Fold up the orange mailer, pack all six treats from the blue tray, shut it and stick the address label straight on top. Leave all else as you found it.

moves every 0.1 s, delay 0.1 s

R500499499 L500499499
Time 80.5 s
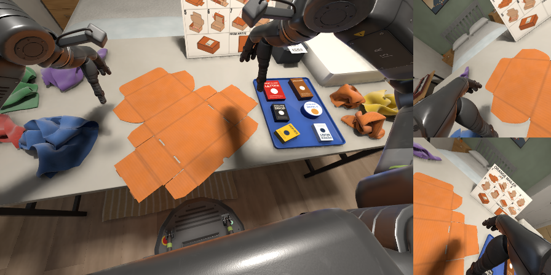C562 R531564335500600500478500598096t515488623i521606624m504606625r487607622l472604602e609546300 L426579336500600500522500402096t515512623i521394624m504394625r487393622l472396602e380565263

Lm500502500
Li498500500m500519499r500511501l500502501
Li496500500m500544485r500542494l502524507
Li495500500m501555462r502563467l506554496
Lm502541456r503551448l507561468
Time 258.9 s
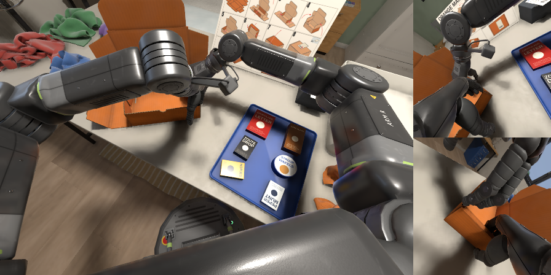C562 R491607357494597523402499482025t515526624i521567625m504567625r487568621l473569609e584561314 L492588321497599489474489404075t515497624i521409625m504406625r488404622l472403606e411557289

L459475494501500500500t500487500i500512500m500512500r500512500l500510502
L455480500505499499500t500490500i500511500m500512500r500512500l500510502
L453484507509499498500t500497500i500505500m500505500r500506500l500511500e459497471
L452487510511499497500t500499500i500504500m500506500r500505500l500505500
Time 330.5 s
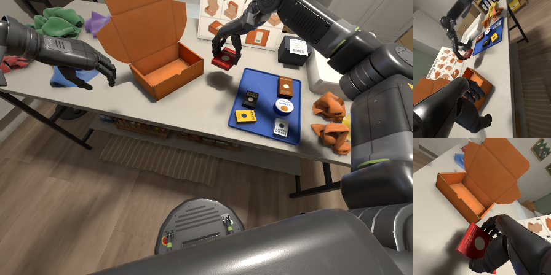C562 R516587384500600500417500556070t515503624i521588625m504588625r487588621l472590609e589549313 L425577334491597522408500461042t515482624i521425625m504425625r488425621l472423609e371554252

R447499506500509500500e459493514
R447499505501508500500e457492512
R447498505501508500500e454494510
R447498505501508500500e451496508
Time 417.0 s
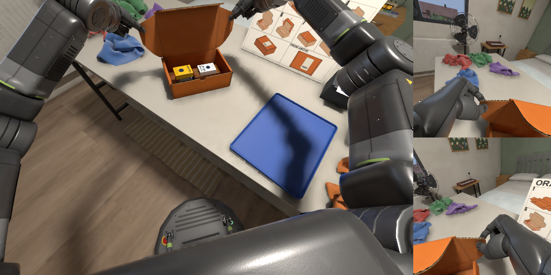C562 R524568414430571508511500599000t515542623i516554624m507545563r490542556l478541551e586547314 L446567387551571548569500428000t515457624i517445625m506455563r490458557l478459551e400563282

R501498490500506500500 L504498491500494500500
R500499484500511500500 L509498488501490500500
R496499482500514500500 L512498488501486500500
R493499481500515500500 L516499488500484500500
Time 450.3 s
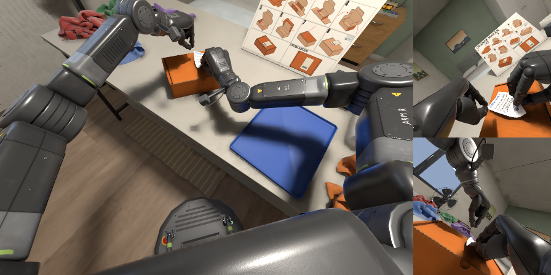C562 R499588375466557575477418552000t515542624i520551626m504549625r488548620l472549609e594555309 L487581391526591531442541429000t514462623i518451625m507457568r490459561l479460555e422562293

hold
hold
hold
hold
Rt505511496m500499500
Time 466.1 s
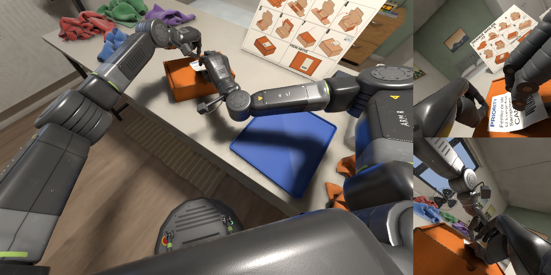C562 R499588368467557575477418553015t515532624i521562626m503562626r487563621l472564609e595556309 L493593396526591531442541429000t511461621i518454623m506455564r489457557l478459552e433566294

Li500497501m500500502r500501501l500500501
Lt502498500i501505498m500501504r500501503l501501503
Lt502489497i502515493
Lt503484495i503518491m500500499r500499500l501500500
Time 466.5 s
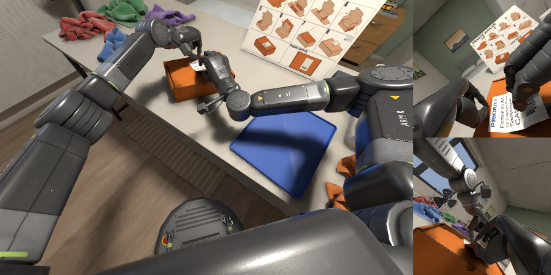C562 R499588368467557575477418553015t515532624i521562626m503562626r487563621l472564609e595556309 L493593396526591532442541429000t514463621i519452624m506456566r490458558l478459553e433565294

Lt503487495i503514493r500499498l500499498
Lt502496499i502505498m500500497
Lt502506501i501496501m500500497r500499498l500499498
R500499499 L498495498m500499499r500500499l500500499
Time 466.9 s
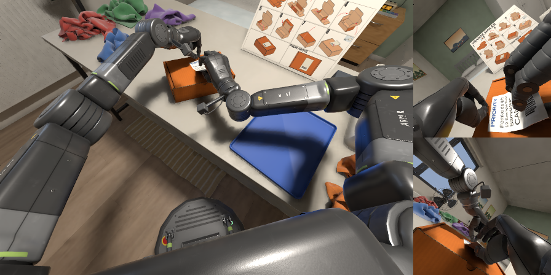C562 R499588368467557575477418553015t515532624i521562626m503562626r487563621l472564609e595556309 L493593396526591531442541429000t513462621i518453624m506456564r490457557l478458552e433565294

R502499500500498500500 L495487496t501506501i500497501m500500502r500501501l501501501
R505499501500497500500 L489483489t501495499i501507498m500500504r500502503l501501503e479495498
R506498502500497500500 L482486479t502484495i503516493r500501502l501501502
R505498501500497500500e506495497 L477492471t502482494i502518491m500499500r500499500l500499500
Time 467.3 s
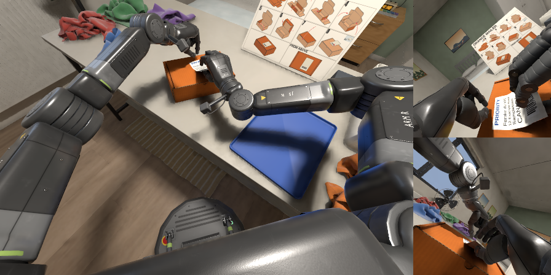C562 R500588368465557574476418552015t515532624i521562626m503562626r487563621l472564609e597556308 L491589394526591532442541429000t515466622i519451624m506456565r490458558l479459552e429564294

R504498501500497500500 L476495469t502488496i503512494m500500497r500499497l500499498
R505499502500497500500 L480501471t502497499i502503499m500500497
R506499502500497500500 L486507474t501504501i500495502m500500497r500499498l500499498
R505499501 L493512481t501504501m500500501r499500500l500500501
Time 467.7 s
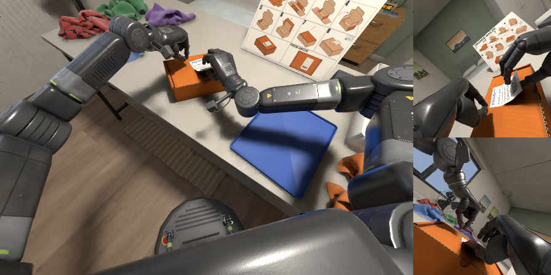C562 R502587369462557573474418551015t515532624i521562626m503562626r487563621l472564609e600554306 L482587383525591532442541429000t514463622i518454623m506455563r490457557l478458551e412567288

L497514490i500497501m500500503r500501502l501501502
L499511496t501494498i501507497m500501504r500501503l501502503
Lt502484495i503516492m500500502l501501501
Lt502483494i503518491m500500499r500499499l500500499
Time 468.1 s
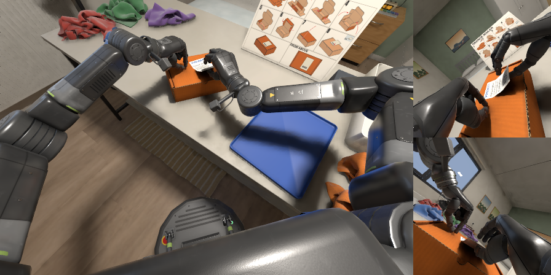C562 R503587370461558572473418551015t515532624i521562626m503562626r487563621l472564609e601554305 L480592378526591532442541429000t515465622i518451624m506456566r490458558l479459553e408571284

Lt501488496i503512494m500500497r500499497l500499498
Lt501498499i502503499m500500497
Lt501505501i501496501m500500497r500499498l500499498
Lm500499500r499500500l500500501
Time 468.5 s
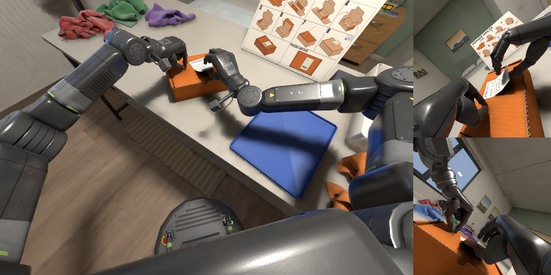C562 R503588370461558572473418551015t515532624i521562626m503562626r487563621l472564609e601554305 L480593378526591531442541429000t514463621i518452624m506456563r490457556l478459551e408571284

Lt500505501m500500503r500501502
Rt500503500i500495500m501495500r500497500l500496500 Lt501495499i501508497m500500504r500501503l501501503
Rt500504500i500494500m501494500r500496500l500495500 Lt502487495i502517492l501501501
Rt500504500i500494500m500494500r500496500l500495500 Lt502485495i502518492m500500499r500500499l501500500
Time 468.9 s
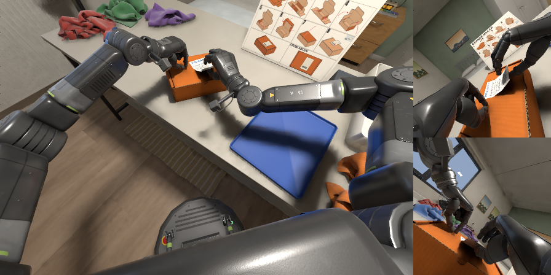C562 R503588370461558572473418551012t515533624i521560626m504560626r487561621l472562609e601554305 L480593378526591531442541429000t515463621i519452624m506456566r490458558l478459553e408571284

Rt500504500i500494499m500494499r500496500l500494500 Lt502491497i502510495m500500497r500499497l500499498
Rt500504501i500494500m500494500r500496500l500495500 Lt501500500i501501499
Rt500504500i500495500r500496500l501495500 Lt501505501i498496501m500499498l500499498
Rt500505500r500495500 Li494494502m500500501r500500501l500500501
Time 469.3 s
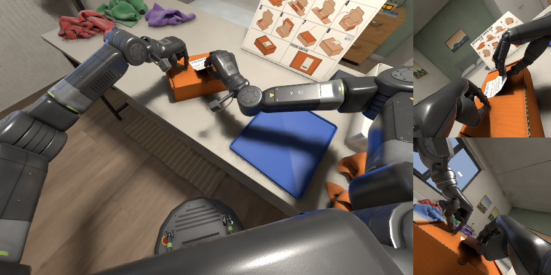C562 R503588370461558572473418551000t515538625i521553626m504552626r487556621l472555609e601554305 L480593378526591531442541429000t515462621i522453623m507455563r490457556l478458551e408571284

Rt500504499i500497499m500499499r500493500l500495500 Lt500504501i498499501m500501503r500501502l501501502
Rt501512495i500493497m500497497r500493500l500495500 Lt501494499i501509497m500501504r500501503l501501503
Rt502520491i499489495m500494496 Lt502486495i503518491m500500501r500501501l501500501
Rt502523490i499487495m500493497 Lt502484495i502518491m500499499r500500499l500500499
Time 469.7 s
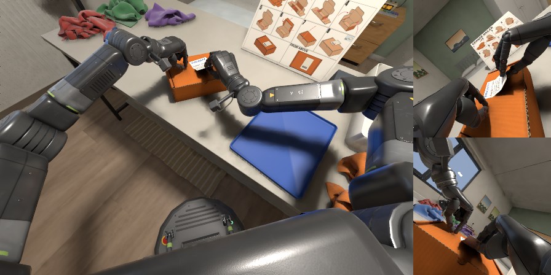C562 R503587370461558572473418551000t516539624i521551626m504552625r487548622l472550610e601554305 L480593378526591531442541429000t515463621i519453624m506456566r490458559l479459553e408571284

Ri499488495 Lt502491497i501511495m500500497r500499497l500500498
Rt502521491 Lt501500500i501501499m500500497l500499498
Ri498488494 L499499499t501505501i500497501m500500497
R498496501500499499500 Lt501505501i501497501m500500501r500500501l500500501
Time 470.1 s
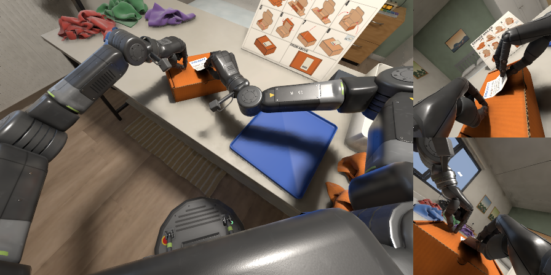C562 R503588370461558572473418551000t516541624i522550625m503551625r487547621l472549609e601554305 L480593378526591531442541429000t514462621i518453624m507456564r490457556l478459551e408571284

R497491503499499499500 Lt501504501i500499501m500500503r500501502l500501502
R496489505497500498500 Lt502495498i502509496m500500504r500501503l501501503
R495489507497500498500 Lt502486495i503518491m500500501r500500501l501500501
R495490507497500498500 Lt502486495m500500499r499499499l500499499
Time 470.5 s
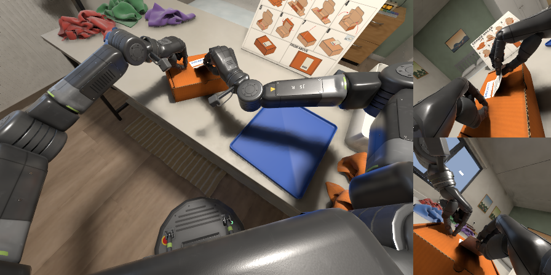C562 R502585371462560570471420553000t516541624i522551625m503551625r487547621l472549609e601552306 L480593378526591531442541429000t515463621i519453624m506456566r490458559l479459553e407571284

R495491508496500498500 Lt501495499i501506498m500500497r499499497
R495491507496500498500 Lt501504502i500496502l500499498
R496491505 Lt501505501r500500499l500500499
R497491503499500499500 Lt501505501m500500502r500501501l501501501
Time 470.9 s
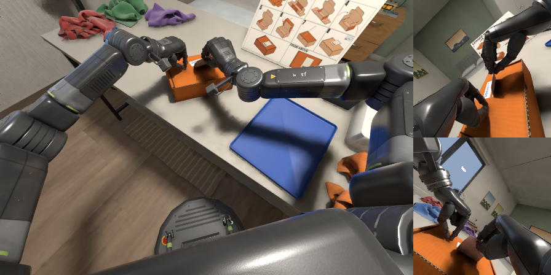C562 R501582375463565567469424557000t516541624i522551625m503551625r487547621l472549609e599548307 L480593378526591532442541429000t514463622i518451625m507456563r490457556l478458551e408571284

R497490502499500499500 Lt501499500i501504498m500500503r500501503l501501503
R497491502498500499500t502520492i498487494m501493496e496489502 Lt502490497i503513494l501501502
R497491503 Lt503485494i504518490m500499500r500499500l501500500
R498493502 Lt502487495i500514492m500500498r500499498l500499498
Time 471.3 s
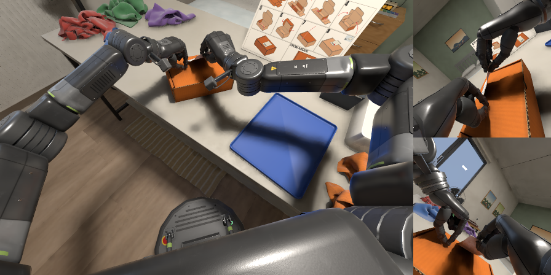C562 R499579376464566566468425558000t516541624i523550625m503551625r487547621l472549609e598545308 L480593378526591531442540429000t514461621i523455623m506456566r490458559l479459554e408571284

Lt502497499i497503498m500500497
Lt503506502i500495502m500500497r500499498l500500498
R500498499500500499500 Lt504507502i501495502m500500499l500500499
Lt502506502m500500502r500501501l500501501
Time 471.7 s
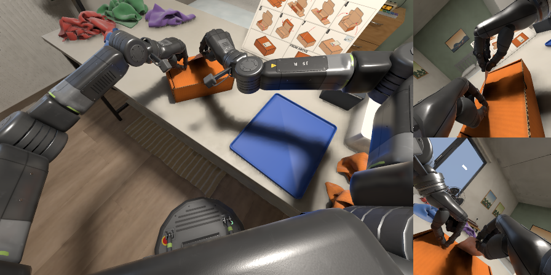C562 R499578377464566565468425558000t516541624i523550625m503551625r487547621l472549609e597544308 L480593378526591531442541429000t512461621i519453623m507455563r490457557l478458552e408571284

Lt502499500i500504499m500501504r500501503l501501503
Lt502489497i502514494
Ri496486494 Lt503484494i503519490m500500501r500499500l501500500
Lt502487495i499514493m500499498r500499497l500499498
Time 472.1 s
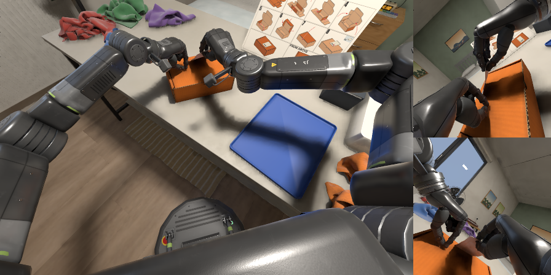C562 R499578377464567565468426559000t516541624i523550625m503551625r487547621l472549609e598544308 L480593378526591531442541429000t514461621i524456623m506456566r490458559l479460554e408571284

R499499498 Lt502498499i496501499m500500497
Ri501487494 Lt503507502i499495502m500500497l500499498
Lt504507502i500495502m500500499l500499500
R499499498500501501500 Li500496502m500500502r500501502l500500501
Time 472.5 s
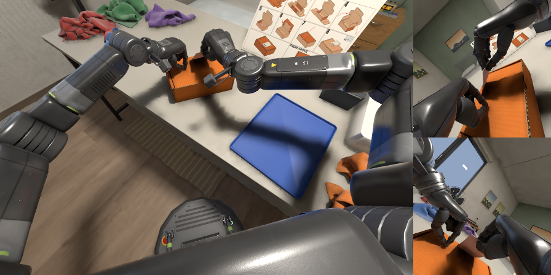C562 R499578377464567565468426559000t515541624i521551625m503551625r487547621l472549609e597544308 L480593379526591532442541429000t511462621i519453624m507456563r490457556l478458551e408571284

R499500497501502501500i498486493 Lt503501501i501501500m500500504r500501503l501501503
R499500496502503501500 Lt502492498i502512495
R498500496503504501500i495485493 Lt503484494i503519490m500500501r499500500l501500500
R498501495503504501500 Lm500500498r500499498
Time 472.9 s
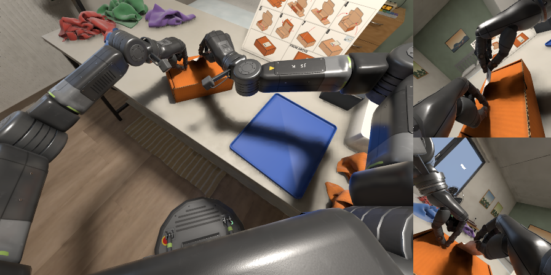C562 R499578376466565568471424558000t515541624i527548624m503552625r487547621l472549609e597545308 L480593379526591531442541429000t514462621i521454624m506456567r490458559l479459554e408571284

R499503495502503501500t504514495i493489495 Lt502493498i500508496m500500497l500500498
R499503494502503501500t506512496i495491496 Lt503502501i501499501m500500497r500499498l500500498
R499504494502503501500i497493497m502492496 Lt503506502i500495502m500499498r500499498l500499498
R499503495502502501500t510511496i499494497 Lm500500501r500501500l500500501
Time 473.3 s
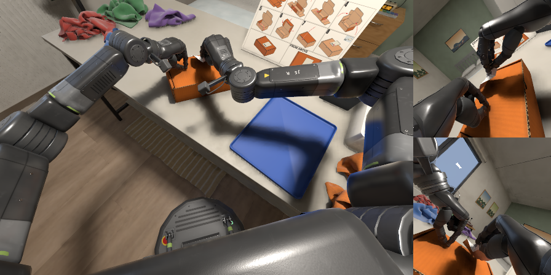C562 R499580374468563571475422557000t511543623i521547624m503552625r487547621l472549609e595547309 L480593379526591532442541429000t513462621i521453624m507456563r490457557l478459551e408571284

Lt501502500i499501499m500500503r500501503l500501503
Rm500493497 Lt502492498i501511495m500501503
Lt503484494i503519490m500500501r500500501l501500501
Rt510512496i498492497 Lt503487496i502514493m500499498r500499498l501499498
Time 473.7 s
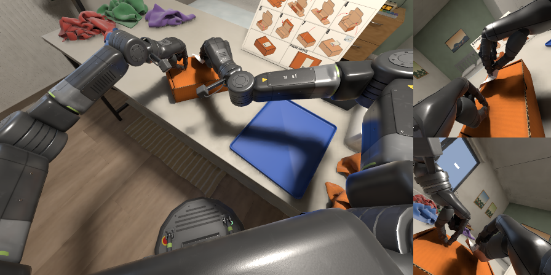C562 R499581374468561572476421557000t512543623i522548624m504551625r487547621l472549609e595549310 L480593379526591531442541429000t513462621i520454624m507456566r490458559l478460554e408571284

Lt502497499i500504498m500500497
Lt503505502i501496502m500500497r500499498
Rt504495501i500505501m500501500r500505500l499504500 Lm500500499r500500499
Rt504492502i501507502m500501500 Lt502505501m500500502r500501501l500500501
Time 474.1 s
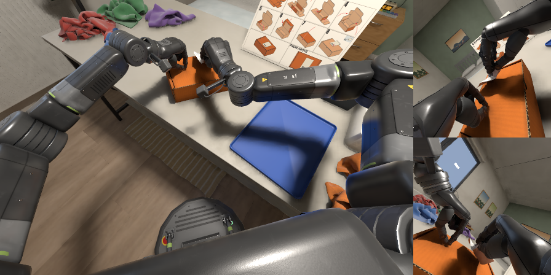C562 R499581374468561572476421557000t512543623i520549625m504550625r487547621l472549609e595549310 L480593379526591532442541429000t513463622i519451625m507455563r490457557l479459552e408571284

Rt503490502i502508502 Lt502497499i501506497m500501504r500501502l500501502
Rt502490502i502508503m500499500r500505500l500504500 Lt502488496i502516493m500500503
Rt501490502i502507502m500498500r500505500l500504500 Lt503485494i503518491m500499500r499500500l501500500
Rt499498501i500499500m500499500r500505500l500504500 Lt502488495i503513493m500500497r499499498l500499498
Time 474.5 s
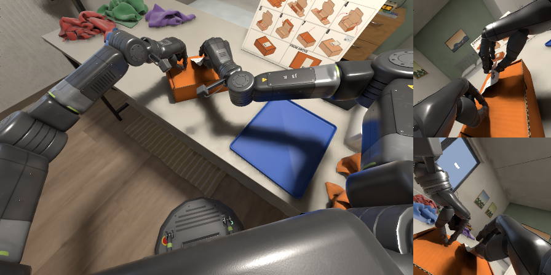C562 R499581374468561572476421557004t515534625i522556627m504551625r487553621l472553609e595549310 L480593379526591531442541429000t514463621i518453624m507456566r490458559l478459553e408571284

Rt498506499i499496499l500504500 Lt502497499i502504498m500500497
Rt498514497i498496499l501503500 Lt502505501i501496501m500500497r500499498l500499498
Rt499518495i499497499 Li501496502m500499500l501500500
Rt500517494 Lt501505501m500500502r500501501l501501502
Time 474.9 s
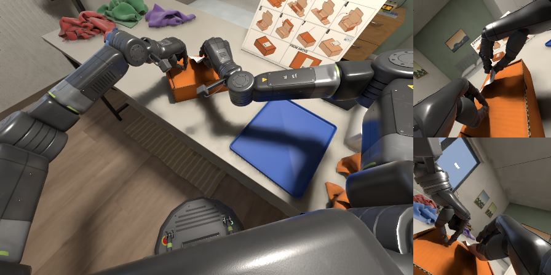C562 R499581374468561572476421557000t513537625i521554627m504550625r487557621l472558609e595549310 L480593379526591532442541429000t513462621i518452624m507455563r490457557l478458551e408571284

Lt501497499i501506497m500501504r500501503
Rt499507496i500498499m500497498 Lt502488496i503516492r500501502
Rt498500499i499495499m501494497 Lt503484495i503518491m500500499r500500499l500499500
Rt497495500i499494498m501492495 Lt502492498i503508497m500500497r500499497l500499498
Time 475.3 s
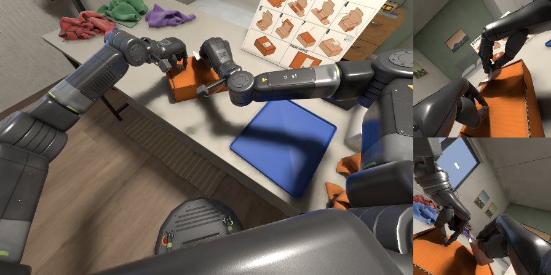C562 R499581374468561572476421557000t512546622i521554626m503553626r487558621l473559609e595549310 L480593378526591531442541429000t513463621i517454623m507456566r490458559l479459553e408571284

Rt496491501m501491495 Lt501501501i501499501
Rt496490502i500499499m501492495 Lt501505501i500496501m500499498
Lm500500501r500500501l500500501
Rt503505501i501504502m499506504 Lt501502500i500501499m500500503r500501503l501501502
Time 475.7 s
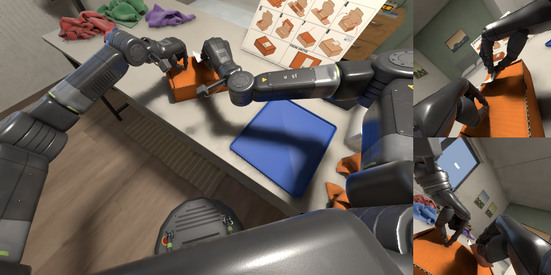C562 R499581374468561572476421557000t510534624i520546624m505546622r487558621l473559609e595549310 L480593379526591532442541429000t514463621i519451625m507455563r490457556l478458551e408571284

Rt505507501m499509505 Lt502492498i502511496l501501502
Rt507509500i500504502m498509505 Lt503484495i503519491m500500501r500500501
Rt506509498i500503501m499502501 Lt502487496i501514493m500499498r500499498l500499498
Rt505507497i500504501m500498499 Lt501497499i499504498m500500497
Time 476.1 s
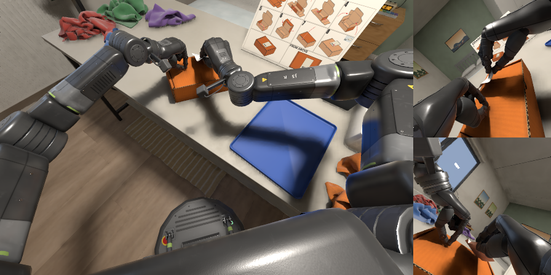C562 R499581374468561572476421557000t514540625i521552626m503554627r487558621l473559609e595549310 L480593378526591531442541429000t513461621i519454623m507456566r490458559l479459553e408571284

Rt502499498i500504501m501497498 Lt502505502i501496502m500500497r500499498
Rt501496498i500504501m501497499 Lt502506501m500500499
Rt500495498i500504501 Lt502505501m500500502r500501501l500501502
Rt499492501 Lt502497499i501507497m500500504r500502503l501501503
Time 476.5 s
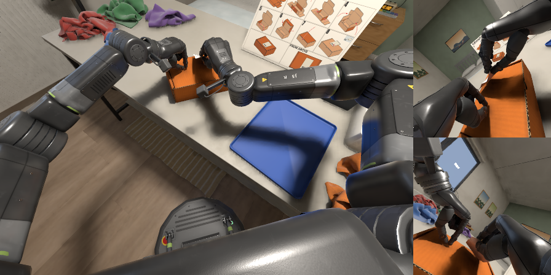C562 R499581374468561572476421557000t517540623i521556627m504551626r487558621l473559609e595549310 L480593379526591532442541429000t513464621i518450625m507455563r490457556l478458551e408571284

Rt498491503 Lt503488496i503516492r500501502l501501502
Rt499499502 Lt503484494i503518490m499500500r499500500l501500500
Rt500504501 Lt502491498i503509496m500500497r500499497l500499498
Rt500504501 Lt501501501i501499501
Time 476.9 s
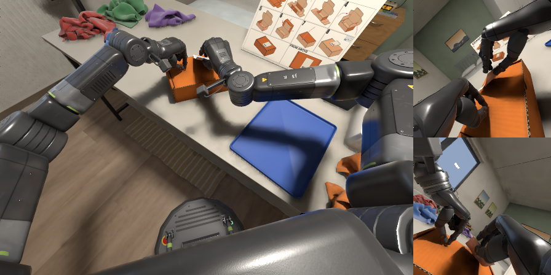C562 R499581374468561572476421557006t515534625i521558628m504550626r487558621l473559609e595549310 L480593378526591531442541429000t513462621i518454623m506455566r490458558l479459553e408571284

Rt500504501 Lt501505502i499496502m500499498r500499498
Rt500505500 Lm500500501r500500501l500500501
Rt500506499 Lt501504501i499499500m500501503r500501502l500501502
Rt500505498 Lt502495498i502510495m500501504r500501503
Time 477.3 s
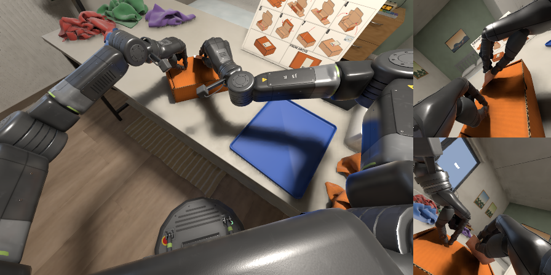C562 R499581374468561572476421557000t516540625i521558628m504550626r487558621l473559609e595549310 L480593379526591532442541429000t514463622i518450625m506455564r490458557l478459552e408571284

Rt498498499 Lt502486495i503518491m500500501r500500501
Rt499501499i500490497m500499499r500498500l500497500 Lt503485494i503518491m500499499r500499499l501499499
Rt500505499i500488497m500498499r500492500l500491500 Lt502493498i501508497m500500497r500499497l501499498
Rr500490500l500490500 Lt502502501i501499501m500500497l500499498
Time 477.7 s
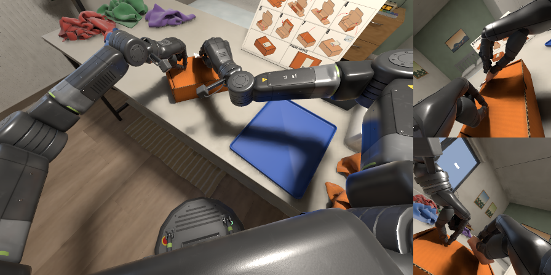C562 R499581374468561572476421557000t515540624i521556627m504550626r487557621l473558609e595549310 L480593378526591531442541429000t513462621i517454623m506456566r490458558l478459553e408571284

Ri500496499 Lt502505501i501497501
Lt501505501m500500501r500500501l500500501
Lt501501500i500502499m500500503r500501503l501501502
Lt502492497i502511495m500500503l501501502
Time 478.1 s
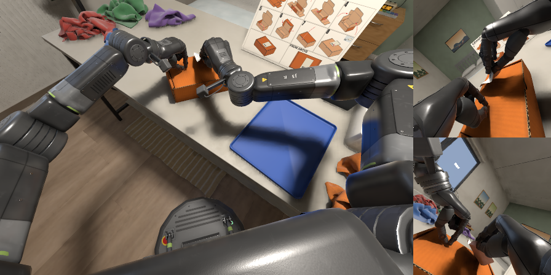C562 R499581374468561572476421557000t515542625i522552626m504550625r487548621l472549609e595549310 L480593379526591532442541429000t514463621i519451625m506456563r490457556l478458551e408571284

Lt503485494i503518491m500500501r499500500
Lm500500499r499499498l500499499
Lt502496499i499505498m500500497l500499498
Lt503505502i501496502r500499497
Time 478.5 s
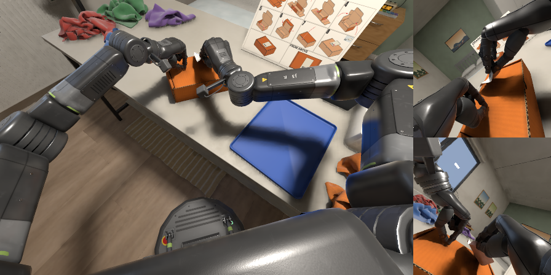C562 R499581374468561572476421557000t515542625i522552626m504550625r487547621l472548609e595549310 L480593378526591531442541429000t511461620i518455623m506456565r490458558l479459553e408571284

Lt503506502i501495502m500499499r500499499l500500499
R500500499501499500500 Lm500500502r500500501l500501501
R500501498501496500500 Lt502502500i500501499m500500503r500501503l501501502
R501502498502492501500 Lt502492498i501511495m500501503l501501502
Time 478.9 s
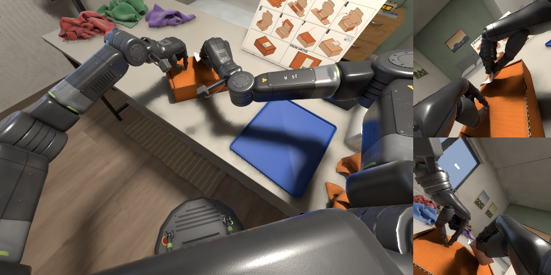C562 R499581374468561572475421556000t515542625i522552626m504550625r487547621l472548609e595549310 L480593379526591532442541429000t513464621i519450625m506455564r490457557l478459552e408571284

R502501498502491501500 Lt503484494i503519490m500500501r500500501
R503502498502491501500e511502493 Lt502487496i501514493m500499497r500499498l500499498
R503503497502492501500 Lt502497499i500504498m500500497
R503505496502492502500 Lt502505502i501496502m500500497r500499498
